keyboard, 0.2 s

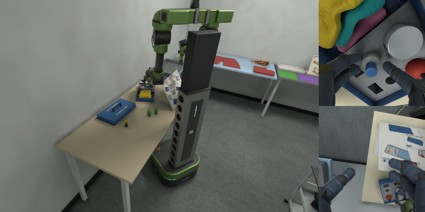R 278 675 1873, 0 100 0, -19 0 -98, 57, tips 0 -37 145, 12 36 146, -12 36 147. L -83 951 1785, 4 100 7, -71 -2 71, 36, tips 0 27 145, 12 -26 147, -12 -26 146. Base. Camera 1014, 3 56 83, 100 -6 0

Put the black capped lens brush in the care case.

L> a2 r26 s1
